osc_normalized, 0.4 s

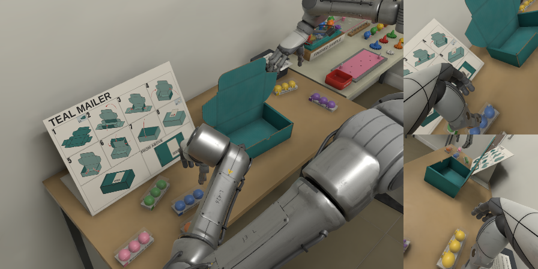R 729 -274 98, 0 1 -100, 7 100 1, 104, tips 8 -16 130, 25 119 132, 6 119 132, -12 119 128. L 476 304 118, -1 0 -100, -97 26 1, 49, tips 13 -18 134, 25 -84 135, 6 -84 136, -11 -84 131. Base. Camera -121 698 916, 61 -41 -68, -56 -83 0

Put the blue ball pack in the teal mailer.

[-0.003, -0.002, 0.001, 0.000, 0.000, 0.000, -1.00, 0.000, 0.000, 0.000, 0.000, 0.000, 0.000, 0.000, 0.000, 0.000, 0.000, 0.000, 0.000, -0.008, 0.164, -0.045, 0.002, -0.011, 0.448, 0.04, 0.000, 0.000, 0.000, 0.000, 0.000, 0.000, 0.000, 0.000, 0.000, 0.000, 0.000, 0.000, 0.000, 0.000, 0.000]
